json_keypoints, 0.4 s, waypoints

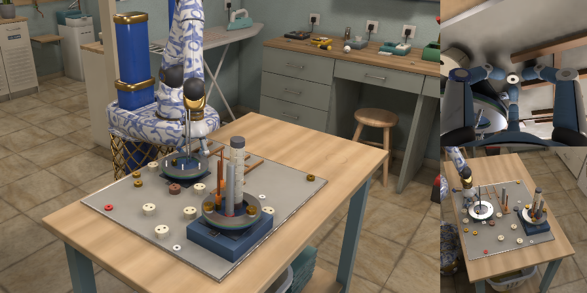R 345 -195 840, 7 -4 -100, 75 67 2, 30, tips 0 -23 132, 20 11 133, -20 12 132. Base. Camera 1190 -1189 1538, -54 72 -45, 80 60 1
{"arm": {"points": [336.9, -190.2, 959.1, 326.2, -211.8, 838.9, 363.7, -178.2, 840.1], "thumb": [0.0, -23.3, 132.3], "index": [20.0, 11.3, 132.7], "middle": [-20.2, 11.5, 132.4]}, "base": [0.0, 0.0, 0.000]}

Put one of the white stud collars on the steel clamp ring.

{"arm": {"points": [336.1, -190.4, 956.1, 328.3, -209.5, 836.0, 360.4, -180.9, 837.0], "thumb": [0.0, -18.1, 132.1], "index": [16.5, 9.3, 132.7], "middle": [-16.2, 9.5, 132.4]}}
